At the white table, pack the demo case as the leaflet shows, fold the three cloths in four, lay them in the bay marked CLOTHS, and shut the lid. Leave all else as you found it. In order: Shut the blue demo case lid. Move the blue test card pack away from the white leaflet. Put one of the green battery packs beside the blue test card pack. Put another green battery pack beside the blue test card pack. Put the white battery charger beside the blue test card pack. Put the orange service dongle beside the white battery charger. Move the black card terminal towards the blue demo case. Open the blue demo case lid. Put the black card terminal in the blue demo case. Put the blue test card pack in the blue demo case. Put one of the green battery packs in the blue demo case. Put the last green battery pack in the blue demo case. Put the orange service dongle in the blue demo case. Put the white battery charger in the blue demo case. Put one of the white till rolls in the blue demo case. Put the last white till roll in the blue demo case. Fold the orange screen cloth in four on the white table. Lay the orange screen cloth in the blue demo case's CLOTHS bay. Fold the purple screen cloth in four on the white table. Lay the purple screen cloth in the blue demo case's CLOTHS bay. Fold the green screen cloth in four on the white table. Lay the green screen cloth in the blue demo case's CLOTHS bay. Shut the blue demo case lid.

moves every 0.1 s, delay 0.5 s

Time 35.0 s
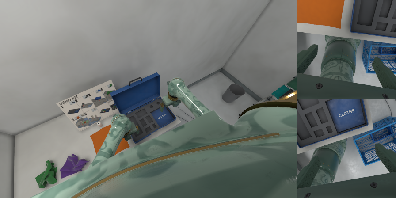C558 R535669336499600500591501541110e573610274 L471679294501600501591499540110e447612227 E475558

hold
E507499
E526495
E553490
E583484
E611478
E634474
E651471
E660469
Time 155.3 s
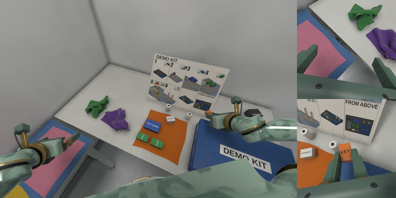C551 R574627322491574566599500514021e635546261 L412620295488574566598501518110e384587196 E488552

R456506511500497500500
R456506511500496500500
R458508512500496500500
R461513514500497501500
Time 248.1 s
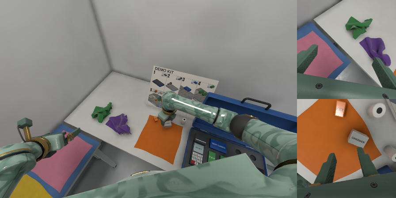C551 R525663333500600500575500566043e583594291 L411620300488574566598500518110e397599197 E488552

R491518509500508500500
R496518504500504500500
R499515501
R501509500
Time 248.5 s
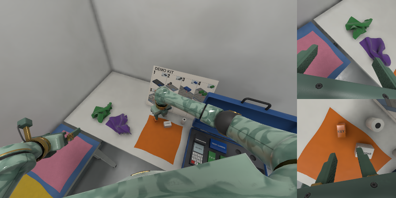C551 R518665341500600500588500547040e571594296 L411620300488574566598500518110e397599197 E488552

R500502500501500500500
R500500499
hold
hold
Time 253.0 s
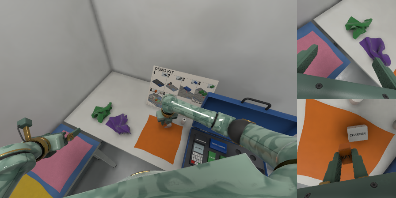C551 R527666329500600501598500518021e585597287 L411620300488574566598500518110e397599197 E488552

R529499469499508500500
R530500471499508500500
R531500472500507500500
R532501472500507500500
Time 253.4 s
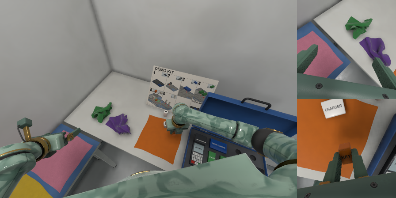C551 R538665314500600500600500508021e599595277 L411620300488574566598500518110e397599197 E488552

R532501472500508500500
R532501473500508500500
R532501473500508500500
R531501473499507500500
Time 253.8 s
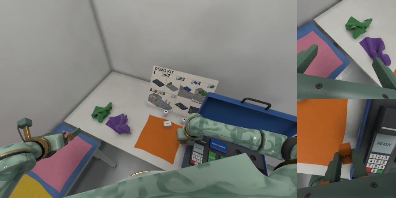C551 R549664301500600500600500497021e613589268 L411620300488574566598500518110e397599197 E488552

R532501472499507500500
R532501472500508500500
R532501473500508500500
R532501472500507500500
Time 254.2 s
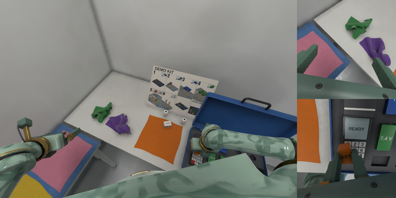C551 R565664287500600500599500484021e624577260 L411620300488574566598500518110e397599197 E488552

R530504473500507500500
R526508476500506500500
R520512482500505500500
R513514487
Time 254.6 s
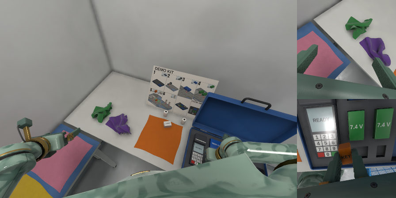C551 R579665275500600500596500472021e632563256 L411620300488574566598500518110e397599197 E488552

R506514494500501499500
R501513498
R500509500
R500505500
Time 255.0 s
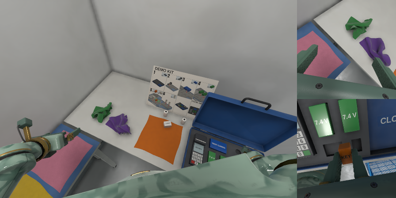C551 R592667263500600500593500462021e634553255 L411620300488574566598500518110e397599197 E488552

R500502500
R500501500
hold
hold
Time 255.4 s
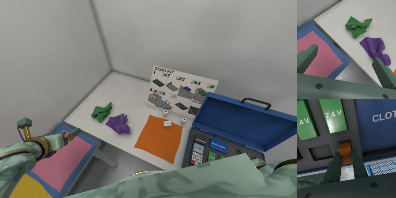C551 R595673259500600500591500459021e634557253 L411620300488574566598500518110e397599197 E488552

R500500500500501500500
hold
R500500499500501501500
R500501499
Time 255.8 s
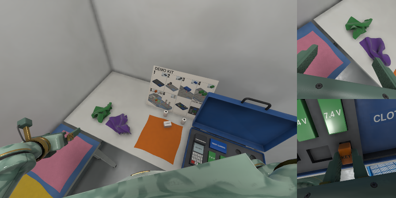C551 R595675259500600500591500460021e634559252 L411620300488574566598500518110e397599197 E488552

R501502499500501500500
R500502499
R500503500
R500504500
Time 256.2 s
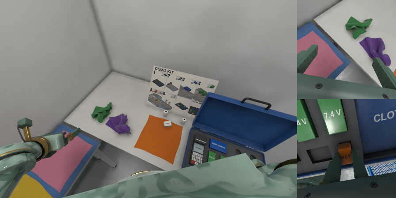C551 R595675259500600500591500459021e634559252 L411620300488574566598500518110e397599197 E488552

R500504500
R500504500
R500504500
R500504500
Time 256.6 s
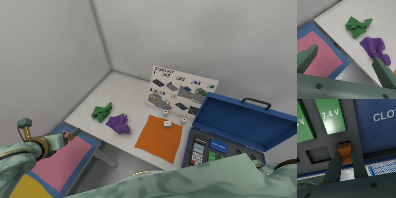C551 R596676259500600500590500457021e633559252 L411620300488574566598500518110e397599197 E488552

hold
R500501500
hold
hold
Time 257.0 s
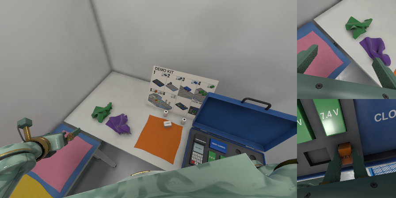C551 R596678259500600500590500457021e633561251 L411620300488574566598500518110e397599197 E488552

hold
R500500500500500500511
hold
hold
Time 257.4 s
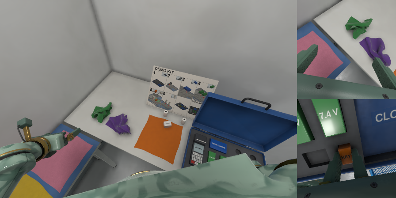C551 R596679259500600500591500458021e633562251 L411620300488574566598500518110e397599197 E488552

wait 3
R499494500
R499486500
R499477501
R496471504500499500504
R489474512500497500500
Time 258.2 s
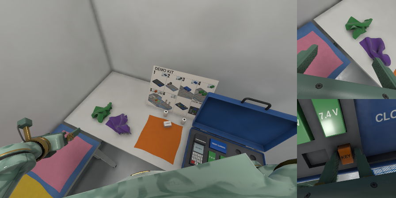C551 R596679259500600500591500458032e633562251 L411620300488574566598500518110e397599197 E488552

R481482519500496500505
R475489526500495500500
R471495531500494500505
R471497531500494500500
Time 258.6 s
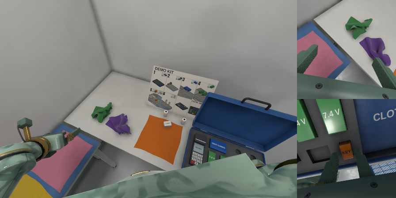C551 R595673259500600500590500457032e634557253 L411620300488574566598500518110e397599197 E488552

R470497532500494500505
R470497532500494500500
R470497532500494500505
R470497533500494500500
